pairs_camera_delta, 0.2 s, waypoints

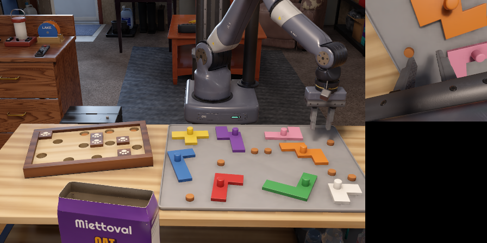R 423 12 1362, 0 89 45, -100 -1 3, 36. Base. Camera 1548, -1 -90 -44

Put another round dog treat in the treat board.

position x=+32 y=+6 z=+0 rotation rx=+0.0 ry=+0.2 rz=-0.3 | base forward=+0 left=+0 turn_left=+0.0
